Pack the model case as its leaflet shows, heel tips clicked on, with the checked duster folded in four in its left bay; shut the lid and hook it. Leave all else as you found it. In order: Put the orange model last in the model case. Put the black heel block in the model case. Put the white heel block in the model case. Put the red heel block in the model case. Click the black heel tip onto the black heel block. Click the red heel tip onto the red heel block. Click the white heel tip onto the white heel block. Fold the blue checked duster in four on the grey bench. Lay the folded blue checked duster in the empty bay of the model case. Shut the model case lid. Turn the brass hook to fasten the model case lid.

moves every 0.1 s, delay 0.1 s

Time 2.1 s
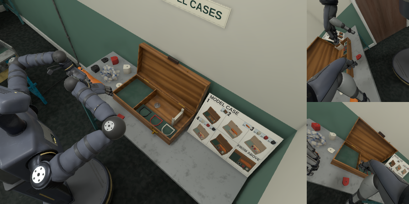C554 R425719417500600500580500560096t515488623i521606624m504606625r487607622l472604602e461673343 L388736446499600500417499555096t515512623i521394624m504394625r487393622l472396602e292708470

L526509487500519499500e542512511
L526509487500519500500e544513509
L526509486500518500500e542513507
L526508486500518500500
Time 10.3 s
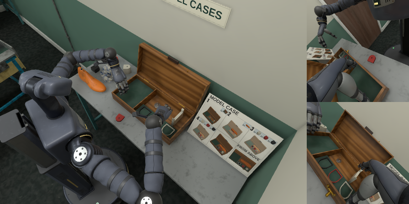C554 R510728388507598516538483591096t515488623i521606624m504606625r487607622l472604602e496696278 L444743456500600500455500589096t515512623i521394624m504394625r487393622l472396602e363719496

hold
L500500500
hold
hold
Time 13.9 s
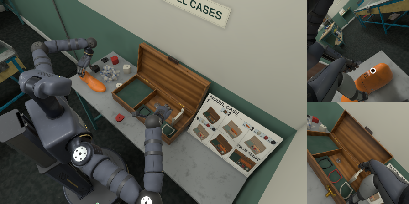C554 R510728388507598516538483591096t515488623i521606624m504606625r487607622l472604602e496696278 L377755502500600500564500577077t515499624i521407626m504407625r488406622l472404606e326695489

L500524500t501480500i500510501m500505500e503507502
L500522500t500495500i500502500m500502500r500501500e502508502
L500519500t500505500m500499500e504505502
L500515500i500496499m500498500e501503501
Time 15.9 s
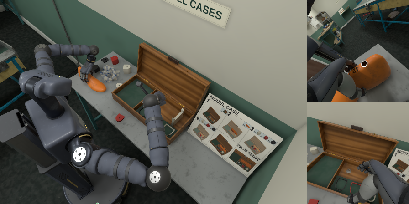C554 R497716408464589526574510567084t515498624i521596626m504597625r488597622l472597606e505686298 L377769503500600500564500577055t515487625i521419625m504417625r487416622l472420609e328700490

R490489518502511514500l500501500 Lt505449480i500533491m501518496l500504500
R489489518502511514500 L500497500r501508499
R489490518501511514500 L500482499
R489490517501511514500 L502465498500499501500m500518496l500501500
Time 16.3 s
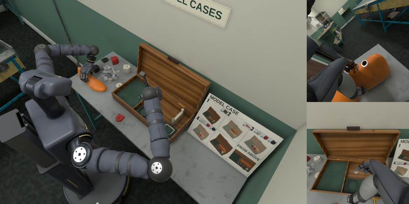C554 R492711416451579535580526554084t515498624i521596626m504597625r488597622l472598606e506684305 L377769502500600500564500577053t517486625i522419625m504417625r488417621l472423609e328700490

R490490514502510513500 L505459491499497504500
R491491512502509512500e500493511 L508459483498495507500i498534491r500506500e509481502
R492492513501509512500 L510463478498494510500e515472503
R491491515501510513500 L513469474498491512500e519471503
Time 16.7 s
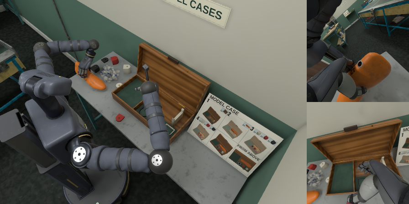C554 R487707423442568544581541543084t515498624i521596626m504597625r488597622l472597606e507681311 L379752498493600498560506580053t517486625i520419625m504418625r488420621l472424609e328696490

R489491517502511514500 L515476469497489514500e523477504
R488490517502511514500 L516478467496489515500t501449479m501516496r501506500
R488489517501511514500 L516479467496489515500
R488489517501511514500 L515480467496489515500e521494504
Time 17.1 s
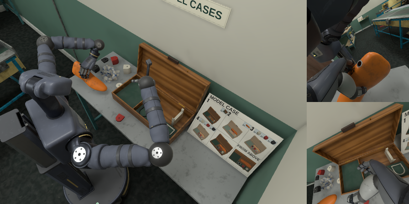C554 R482702431437555555577556531084t515498624i521596626m504597625r488597622l472597606e507679317 L384742485472596491544521587053t518486625i520419625m504419625r487421622l472424609e337686492

R487490517502511515500 L515480467496489515500e518502505
R488490517502511515500 L515480467496488515500e516503504
R488490516501511514500 L516480468496488515500e515505504
R487490516501511514500 L516481470496488515500e515506504
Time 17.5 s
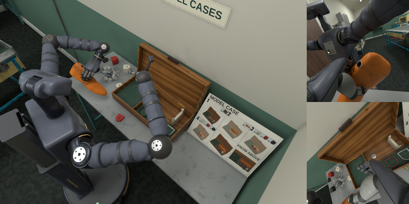C554 R477697439437540567567572520084t515498624i521596626m504597625r488597622l472597606e507677324 L390734470454586480523533592053t517486625i520419625m504419625r487420622l472424609e346685494

R488491515502510513500 L516483475495489515500e514504503
R491493513502509511500 L516486481495489514500e513506503
R493494509501506508500 L516489487496489514500t501448479r501506499e510515504
R497496504500503504500 L513492493497490513500e504532506
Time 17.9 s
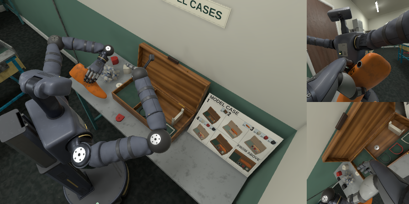C554 R473693446441528576555582513084t515498624i521596626m504597625r488597622l472597606e506675329 L397727460440573467500541591053t516487625i520419625m504419625r487420622l472424609e352687495

R499499501 L511494496497492511500e502546506
Re499498500 L510494498497492510500e501549503
L512494499498491511500i501532492e504547500
L512493500498491512500e504542498
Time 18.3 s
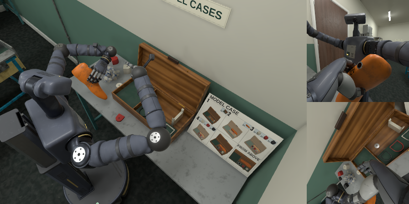C554 R472693447442527577554584511084t515498624i521596626m504597625r488597622l472597606e505673330 L401724458434561456481543588053t513487624i520420625m504419625r487420621l472424609e354704497

L508495500498494508500e503525498
Lt507447480i499531492r500506499e500508499
L500497499
hold
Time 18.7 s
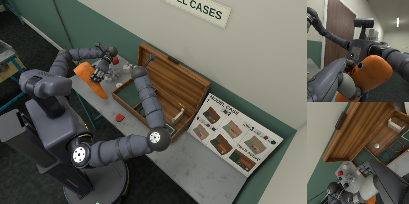C554 R472692447442527577554584512084t515498624i521596626m504597625r488597622l472597606e505673330 L404723458432553450471543586053t512487624i521420625m504419625r487419621l472424609e355715497

hold
hold
L507497501498495506500e502518497
L513495502497491512500t508447479e506530495
L516495503496489515500e506530494
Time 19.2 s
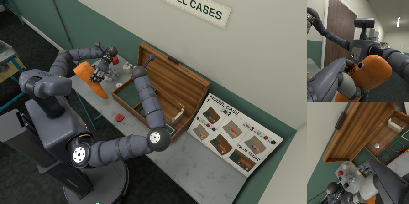C554 R472692446442527577554584512084t515498624i521596626m504597625r488597622l472597606e505673330 L405722458431551448468543584053t513487624i521420625m504419625r487419621l472424609e355718496

L516494503496489516500e505525494
L515493502496489516500e503522494
L514494502496489515500e501517495
L514494503497489515500e499513495
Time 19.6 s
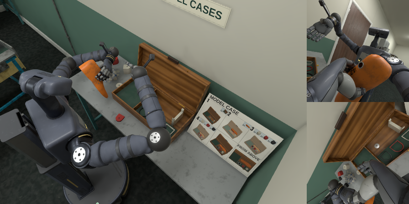C554 R472693447442527577554584511084t515498624i521596626m504597625r488597622l472597606e505673330 L412719459431532434445537575053t514487624i521420626m504419625r487420621l472424609e358729494

L514494503497489515500e498510496
L514494502496489515500e496507497
L514494502496489515500e494505498
L513494502496489515500t508447479e493504498
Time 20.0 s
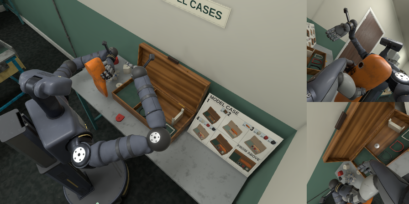C554 R472692447442527577554584512084t515498624i521596626m504597625r488597622l472597606e505673330 L418717460439513422427526562053t514487624i521420626m504419625r487420621l472424609e357734492

L513494502496489516500e492504498
L513494502497489516500
L513494502497489515500
L513493502496489515500e491503498
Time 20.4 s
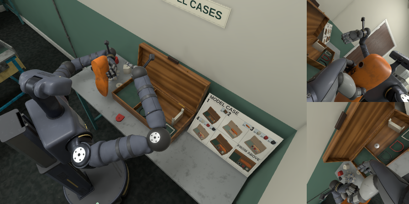C554 R472693446442527577554584512084t515498624i521596626m504597625r488597622l472597606e505673330 L425714461451496413413511548053t515487624i521420626m504419625r487420621l472424609e353735491

L513493501496489515500e493510495
L513494501496489515500e493510495
L513493501496489515500e493508495
L512493501496489515500e493508495
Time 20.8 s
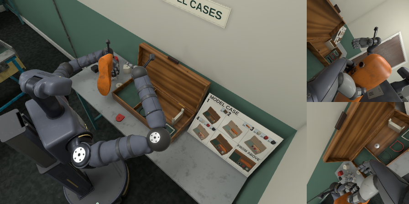C554 R472692446442527577554584512084t515498624i521596626m504597625r488597622l472597606e505673330 L431711462469482407406493533053t515487624i521420626m504419625r487420621l472424609e350738490

L512493501496489515500e494508495
L512493501496489516500e495507496
L513492501496489516500e496505497
L513492501496489515500e496504497
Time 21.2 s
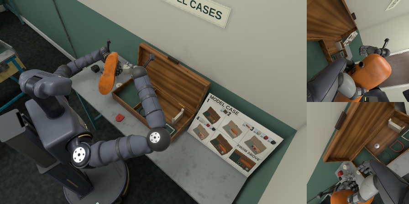C554 R472692446442527577554584512084t515498624i521596626m504597625r488597622l472597606e505673330 L438708463490472405406472518053t515487624i521420626m504419625r487420621l472424609e347741488

L512492501496489515500e495498500
L512492501496489515500
L512492501496489515500
L512492500496489516500
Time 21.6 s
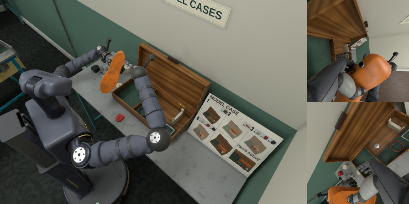C554 R472693446442527577554584512084t515498624i521596626m504597625r488597622l472597606e505673330 L444705464512467407412453505053t515487624i521420626m504419625r487420621l472424609e344740487

L513492500496489516500
L513491500496489515500
L512491500497490515500
L512491500497490515500
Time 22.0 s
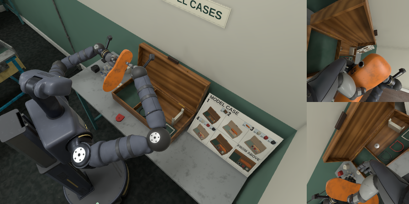C554 R472692446442527577554584512084t515498624i521596626m504597625r488597622l472597606e505673330 L451702464535467412425434495053t515487624i521419626m504419625r487420621l472424609e341732490

L512492500496490515500
L510493500496490513500
L508493500497492510500
L505495500
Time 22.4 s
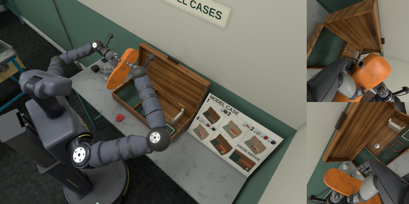C554 R472692446442527577554584512084t515498624i521596626m504597625r488597622l472597606e505673330 L456700465554472420442419489053t516487624i521419626m504418625r487419621l472424609e341724493

L502497500499499502500
hold
hold
L499499499
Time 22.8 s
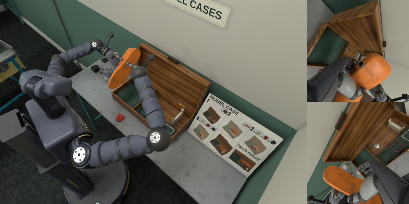C554 R472692447442527577554584512084t515498624i521596626m504597625r488597622l472597606e505673330 L458699465558474423447416488053t516486624i521419626m504418625r487420621l472424609e342723493

hold
hold
R499499498
hold
hold
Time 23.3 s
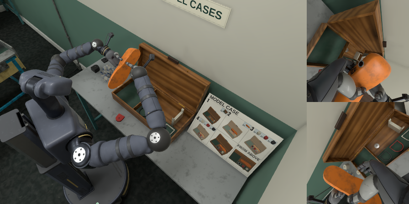C554 R472692446442527577554584512084t515498624i521596626m504597625r488597622l472597606e505673330 L458699465558474423447416488053t516486624i521419626m504418625r487420621l472424609e342723493

hold
R504498493
R509495488
R508494494497497500500
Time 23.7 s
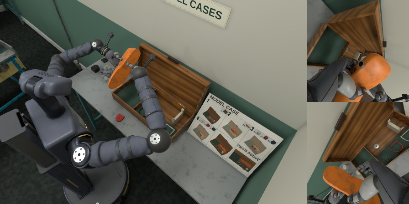C554 R473692445442527577554584511084t515498624i521596626m504597625r488597622l472597606e505674329 L458699466558474423447416488053t516486624i521419626m504418625r487420621l472424609e342723493

R503495505494495500500
R495499515494495499500
R489503521495496499500
R485506520
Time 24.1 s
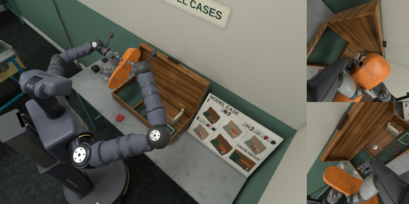C554 R473691447437533571554584509084t515498624i521596626m504597625r488597622l472597606e505673333 L458699465558474423447416488053t516486624i521419626m504418625r487420621l472424609e342723493

R483507518
R484508516
R485507516
R487506514
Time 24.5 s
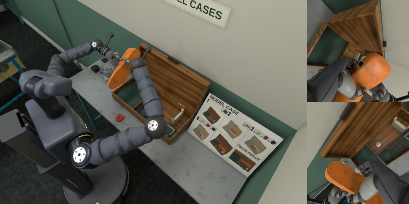C554 R467694455437534570554584508084t515498624i521596626m504597625r488597622l472597606e503672343 L458699465558474423447416488053t516486624i521419626m504418625r487420621l472424609e342723493

R489505510 Li500533490m499516496r501505500
R494503505
hold
hold
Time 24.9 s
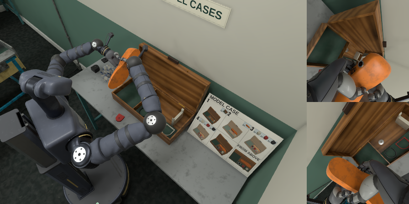C554 R463696459437534570554584508084t515498624i521596626m504597625r488597622l472597606e502672348 L458699465558474423447416488053t516486624i521419625m503418625r488419621l472424609e342723493

hold
Rt500505500i500497500m500496500r500496500l500498501
Ri500496500m500495500r500495500l500497501
Rt500505500i500496500m500495500r500495500l500497501
Rt500505500i500496500m500495500r500495500l500498501
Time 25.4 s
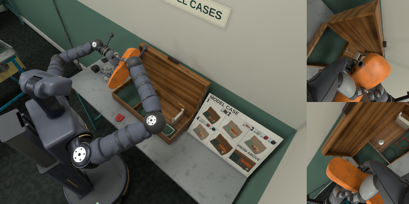C554 R463696459437534570554584508077t515501624i521594626m504594625r488594622l472596607e502672348 L458699465558474423447416488053t516486624i521419625m503418625r488419621l472424609e342723493

Rt500505500i500496500m500495500r500495500l500493502
Rt500505500i500496500m500495500r500501500l500489502
Rt500505500i500496500m500495500r500501500l500494501
Rt499500500i500496500m500495500l500500501 Lt504448480i499533491m501516496
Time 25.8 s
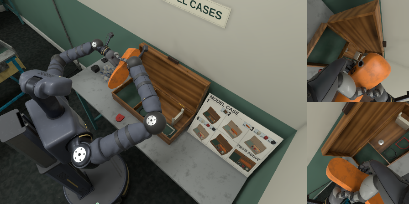C554 R463696459437534570554584508067t515507624i521589626m504588625r488590622l472589609e502672348 L458699465558474423447416488053t517486624i521419625m503418625r488420621l472424609e342723493

Ri500496500m499500500
Rt500501500i500501500l501497501
Rt501521498i500491499m500494499r500497500l501498501
Rt503541491i500480498m501488498r500495500l501497501
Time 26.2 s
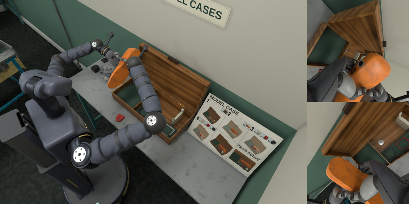C554 R463696459437534570554584508066t515507624i521587626m503588625r488592622l472590609e502672348 L458699465558474423447416488053t516486624i520419625m503418625r488420621l472424609e342723493

Rt505553483i499471496m501483497r500492500l500495501
Ri499471495r500492500
Rt504552481i499468494m500480496
Rl501494501 Lt502449480r501505500
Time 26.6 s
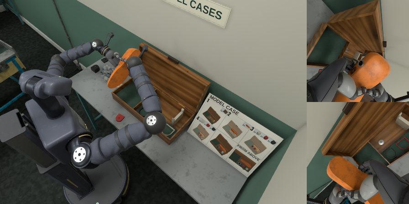C554 R463696459437534570554584508060t516511624i521586625m504587625r487589622l472590609e502672348 L458699465558474423447416488053t517486624i520419625m503419625r487420621l472424609e342723493

hold
Rr501493500 L500500499t500460488i501526495m500512498r500504500
Lt500486498i500509499m500504499r500501500
Lt500501500i500499500m500499500r500499500l500499500
Lt500502500i500498500m500498500r500498500l500497500
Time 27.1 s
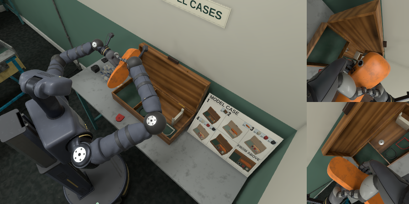C554 R463696459437534570554584509060t516511624i520586625m503586625r487589622l472589609e502672347 L458699465558474423447416489054t517487624i520418626m503418625r487420621l472424609e342723493

Lt500503500i500497500m500497500r500497500l500496500
Lt500503500i500497500m500496500r500496500l500495500
Lt499512499i500489500m501488500r501487500l501490500
Li501485499m501488500r500486500l501488499
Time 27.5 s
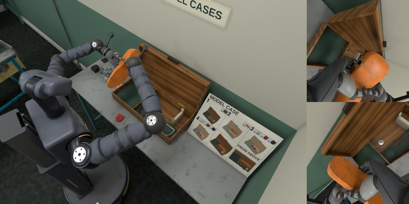C554 R463697459437534570554584508060t517511624i520586625m503587625r487589622l472589609e502672348 L458699465558474423447416488061t517490624i520414625m503414625r487416621l472420609e342723493

Rt502552481r501493500l502494501 Lt498507500i501491500m501493500r500492500
Li501500500m500501500r500501500l500495499
R502497497 L498500502t499499500i500506500m500504500r500503500
R512495488500498498500e503498488 L489504513t500499500
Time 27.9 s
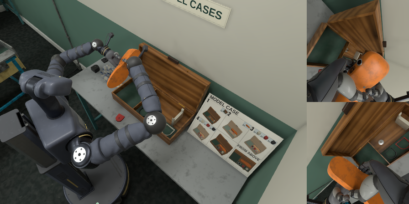C554 R463697459437534570554584508060t516511625i520586625m503586625r488589622l472588609e502672348 L458699465558474423447416488082t515500624i521402625m504404625r487405621l473407608e342723493

R523494478499496496500 L480509525501500501500t500499500i500503500
R528497476498493492500t501552481i501468494 L472512532503499503500
R528503481497489488500 L469513534505498507500
R524508488497488487500 L469514531507496511500
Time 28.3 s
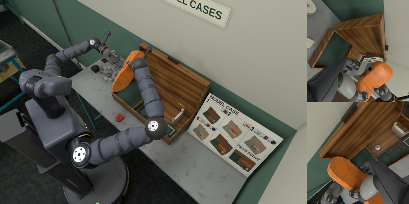C554 R471696452435539565559580510060t516511625i520586625m503586625r488589622l472588609e504673341 L450703475559477423449415486077t515499624i521408625m504408625r487407621l473408608e334721491

R520511492497488487500 L471513527509495513500
R518512493497488486500 L474512521509495514500
R518512493497489486500 L477510517509496515500
R518512494497489487500 L479510515510496515500
